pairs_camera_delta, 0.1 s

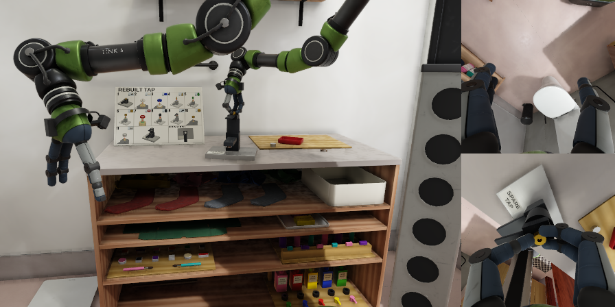R 10 -159 1347, 0 97 25, 51 -21 83, 6, tips 0 -13 127, 12 10 129, -12 12 130. L -295 61 629, -1 97 24, 81 15 -56, 126, tips 0 75 145, 12 -74 147, -12 -74 147. Base. Camera 344, 1 -97 -24

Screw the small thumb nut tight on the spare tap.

R: position x=-1 y=-2 z=+0 rotation rx=-0.5 ry=+28.5 rz=+7.5 grip=-6 thumb thumb_x=+0 thumb_y=+3 thumb_z=-1 index index_x=+0 index_y=-3 index_z=-1 middle middle_x=+0 middle_y=-3 middle_z=-1 | L: position x=+0 y=+0 z=+0 | base forward=+0 left=+0 turn_left=+0.0
